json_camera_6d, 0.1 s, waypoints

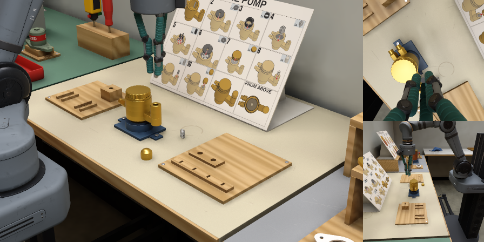R -59 -121 1329, 1 89 45, 60 -37 71, 10. Camera 633, -1 -90 -44
{"arm": {"position": [-0.059, -0.121, 1.329], "rotation": [-0.800, -0.262, 0.540, 0.600, -0.371, 0.709], "gripper": 0.010}}

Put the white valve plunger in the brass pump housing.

{"arm": {"position": [-0.059, -0.102, 1.300], "rotation": [-0.860, -0.221, 0.460, 0.510, -0.388, 0.768], "gripper": 0.008}}
